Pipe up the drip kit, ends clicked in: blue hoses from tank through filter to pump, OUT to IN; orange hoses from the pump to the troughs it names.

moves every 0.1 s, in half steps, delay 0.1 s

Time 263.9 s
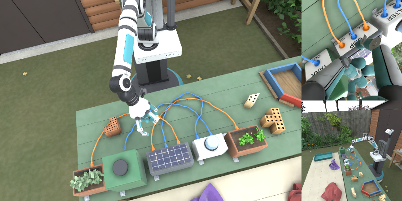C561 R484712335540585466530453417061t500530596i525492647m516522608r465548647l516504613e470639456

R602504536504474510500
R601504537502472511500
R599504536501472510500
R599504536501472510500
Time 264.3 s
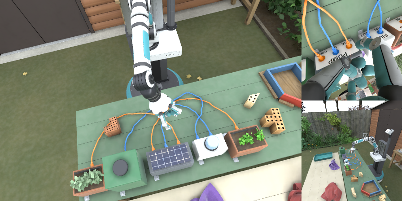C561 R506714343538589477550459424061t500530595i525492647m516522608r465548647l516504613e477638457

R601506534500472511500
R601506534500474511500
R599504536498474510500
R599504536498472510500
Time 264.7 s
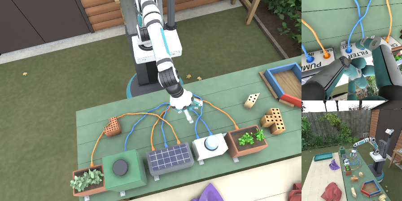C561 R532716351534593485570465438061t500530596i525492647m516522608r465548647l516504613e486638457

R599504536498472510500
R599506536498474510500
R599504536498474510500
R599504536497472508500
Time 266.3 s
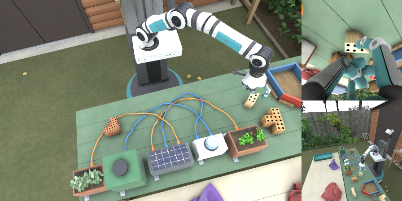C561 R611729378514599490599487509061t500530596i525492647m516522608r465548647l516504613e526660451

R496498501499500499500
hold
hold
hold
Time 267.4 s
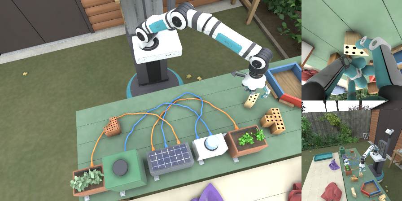C561 R611730378514598490599487510061t500530596i525492647m516522608r465548647l516504613e526660451

R503522500500496500500
R507546499500492500500
R506552500
R501540501499498499500
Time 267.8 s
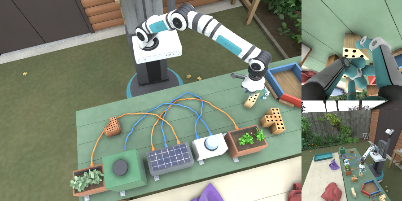C561 R612736377514599490598487513061t500530595i525492647m516522608r465548647l516504613e527662450

R497526503
R496518501
R497510500
hold
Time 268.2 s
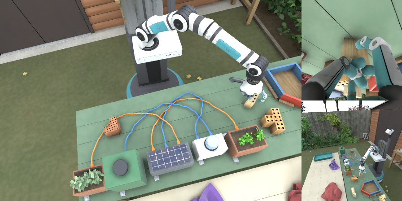C561 R613743377515598490598487514061t500530596i525492647m516522608r465548647l516504613e528663450

hold
R497496503
Ri491503500r506492500
Rr510486500
Ri491503500r510486500
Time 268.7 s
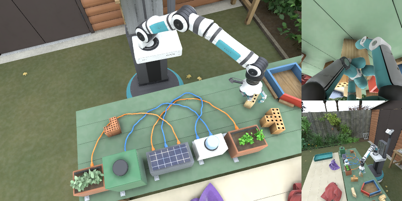C561 R613743377515598490598487514061t500530595i524492647m516522608r466547647l516504613e528663450

Ri491503500
Ri490503499r506492499
Ri490503498r506492499
Ri492503497r506492498
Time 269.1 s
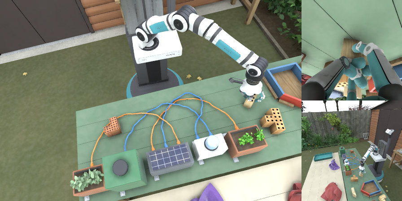C561 R613743377515598490598487514050t500530596i513496648m516522608r475534647l516504613e528663450

Ri488505494r506492498
Ri488506493r506493497
hold
Rr507494496
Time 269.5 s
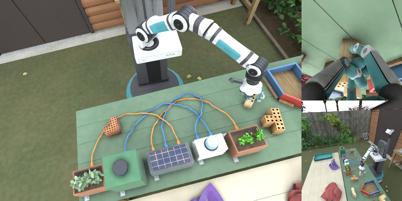C561 R613743377515598490598487514049t500530595i508494647m516522608r475533647l516504613e528663450

hold
Rr508494496
R499494501
R497484503
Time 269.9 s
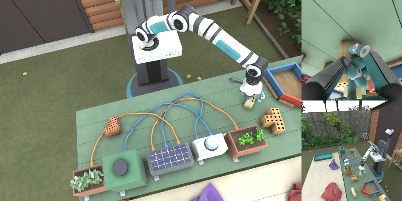C561 R613743377515598490598487514050t500530596i507494647m516522608r477534646l516504613e528663450

R497472506
R497460506
R497450506
R497436508
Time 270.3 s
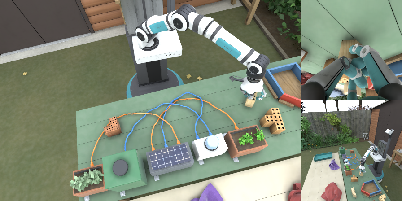C561 R613737378515598490598487514050t500530595i507494647m516522608r477535646l516504613e527661451

R495426510
R495426510
R496436507
R497462506
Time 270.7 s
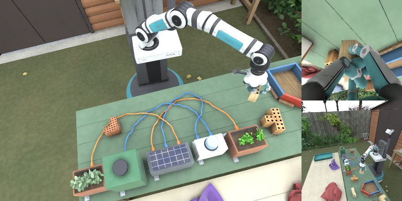C561 R612722379515598490598487514050t500530596i507494647m516522608r477535646l516504613e525659452

hold
hold
hold
R468488495500506500500
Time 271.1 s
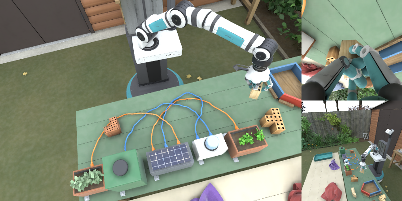C561 R612720380515598490598487514050t500530596i507494647m516522608r477535646l516504613e525659452

R435480487500512500500
R410482480499516499500
R397492478500518500500
R393498477500520500500
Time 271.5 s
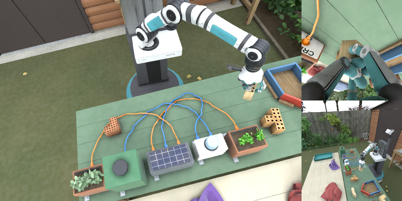C561 R598717376514598488599487505050t500530596i507494647m516522608r477535646l516504613e514649456

R392498475500520500500
R390498477499520501500
R390498477500520503500
R393498477501518501500
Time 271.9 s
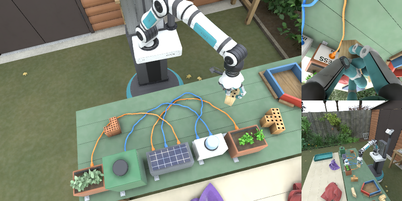C561 R574718371512598486599487490050t500530596i507494647m516522608r477535646l516504613e502642459

R393498477500518500500
R392498475500520500500
R392498475500520500500
R392498475499520501500
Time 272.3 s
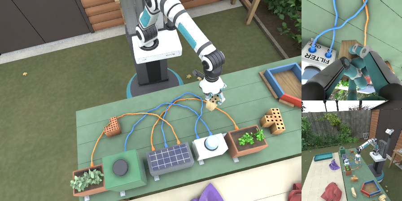C561 R550718365510598485596487475050t500530595i507494647m516522608r477535646l516504613e493638462

R393496477499520501500
R393498477500520500500
R392500475500518500500
R392500475501518501500
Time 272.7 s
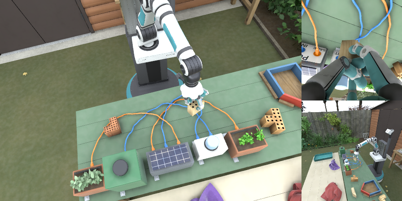C561 R530718360508598484592486463050t500530596i507494647m516522608r477535646l516504613e488636463

R393498477500520503500
R393496477499520501500
R392496475500520500500
R392498475500520500500
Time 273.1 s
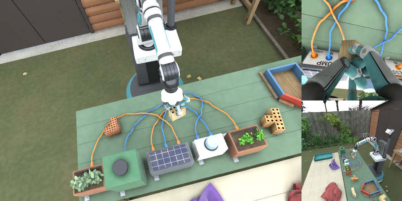C561 R503718354505598483584487448050t500530595i507494647m516522608r477535646l516504613e480636462

R392500475499520501500
R393500477499520501500
R393500477500518500500
R395508475500518500500
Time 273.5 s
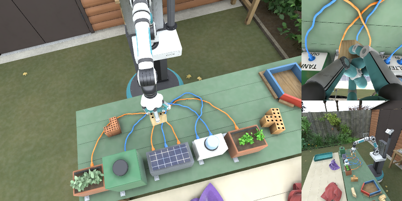C561 R479718349503598483576487436050t500530596i507494647m516522608r477535646l516504613e475637459

R402520477499520501500
R431550485499516501500
R462578495499512501500
R484580498
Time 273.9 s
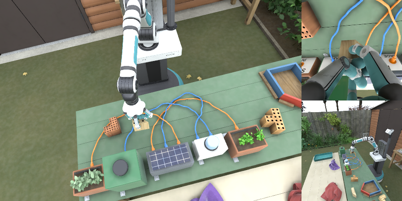C561 R461727344500598483567487427050t500530595i507494647m516522608r477535646l516504613e471640453

R497566500500502500500
R500548503
R501536504
R500522503
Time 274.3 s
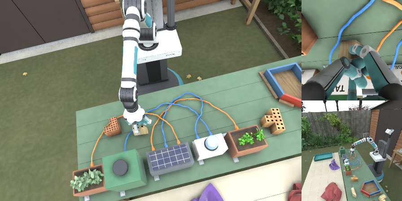C561 R460740344500599483565487425050t500530596i507494647m516522608r477535646l516504613e470642450

R500512503
R499504501
hold
hold
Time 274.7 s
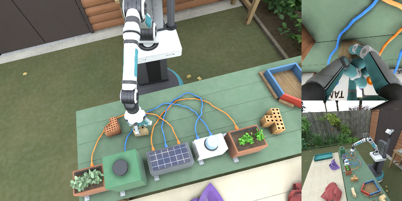C561 R460744344500598483565487425050t500530596i507494647m516522608r477535646l516504613e470643449

R500498503
hold
hold
R501500501
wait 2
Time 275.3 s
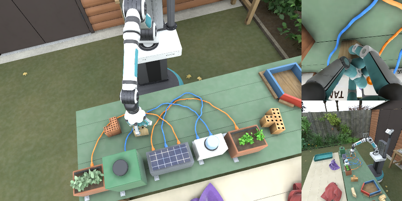C561 R461744344500598482565487426050t500530596i506494646m516522608r477535646l516504613e470643449

hold
Ri509497501r490514500
Rr489515501
R500498503i509497501r488517501
R500498503i509498500r491511499
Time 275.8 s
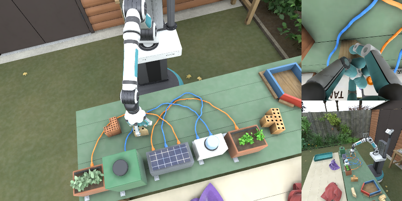C561 R461744344500598483565487426057t500530595i510493646m516522608r471544646l516504613e470643449

Ri510499500r497502500
Ri510499500r500497500
Ri508500500
Rr501497500
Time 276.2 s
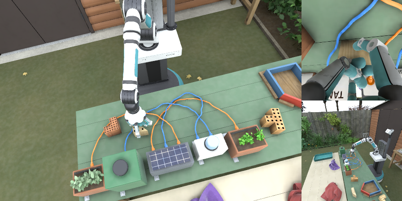C561 R461744344500598483565487426063t500530596i522491646m516522608r464551646l516504613e470643449

hold
hold
R499478501r500499500
R499458501
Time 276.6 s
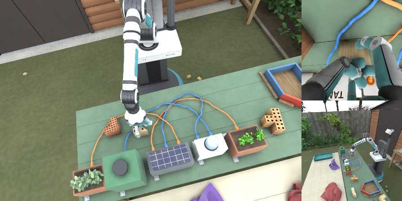C561 R461744344500598483565487425062t500530595i525491646m516522608r465549646l516504613e470642449

R500446503
R500448503
R499468501
R499488501
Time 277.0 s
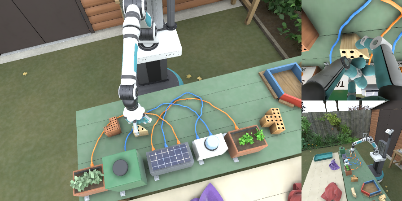C561 R461733344500598482565487426062t500530596i525491646m516522608r465548646l516504613e471640452

hold
hold
R497474517
R492450535
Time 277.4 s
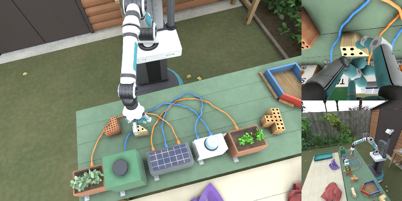C561 R461731345500598483565487426062t500530595i525491646m516522608r465548646l516504613e471640454

R486438555
R484440567
R482446577
R480454581
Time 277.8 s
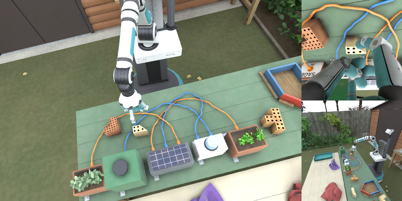C561 R458719357500598482565486426062t500530596i525491646m516522608r465548646l516504613e471635464

R482462574
R485470563
R487478551
R490484539
